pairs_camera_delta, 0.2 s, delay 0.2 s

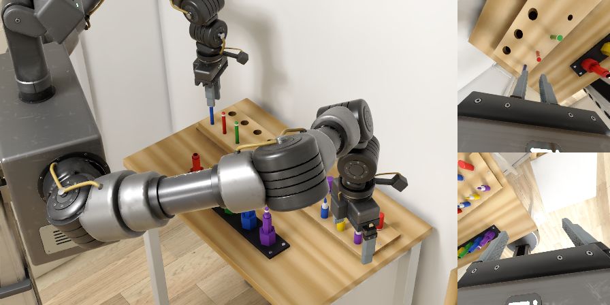R 245 168 1515, 5 77 63, 35 58 -73, 110. L -40 -144 2029, 5 77 64, -38 60 -70, 24. Base. Camera 1316, -5 -77 -64

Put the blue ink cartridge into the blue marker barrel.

R: position x=+0 y=+0 z=+0 | L: position x=-9 y=-7 z=+32 rotation rx=+0.2 ry=-0.1 rz=+0.0 | base forward=+0 left=+0 turn_left=+0.0
